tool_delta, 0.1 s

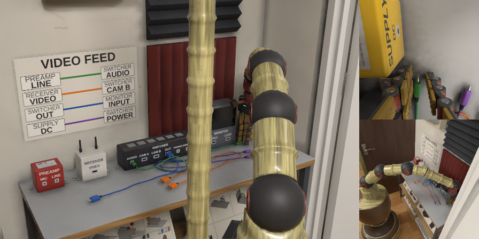R 267 694 1599, -9 100 3, 51 7 -86, 21. Camera 1498, 0 36 93, 100 0 0

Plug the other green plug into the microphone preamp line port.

R500511500499501500500
